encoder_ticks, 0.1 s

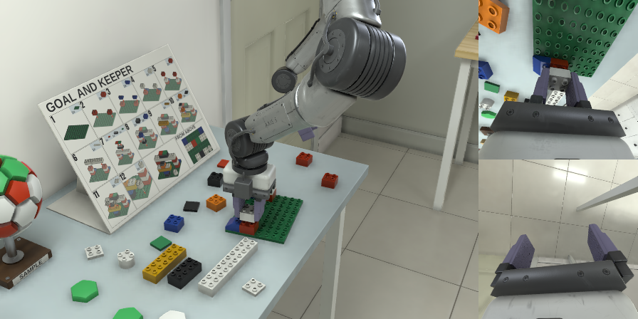R joints -48 1 3 86 25 -66 1, -101 -195 684, -37 36 -85, 37 90 22, 94. L joints 10 65 -76 112 29 -53 -55, 195 346 807, 0 0 -100, -86 51 0, 31. Torso joints 523. Base. Camera 393 1302 1492, -16 -85 -50, -98 19 -1
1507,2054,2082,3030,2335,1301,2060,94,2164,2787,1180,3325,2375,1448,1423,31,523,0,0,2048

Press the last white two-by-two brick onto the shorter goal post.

1507,2054,2082,3030,2335,1301,2060,94,2163,2779,1179,3310,2375,1455,1419,0,523,0,0,2048
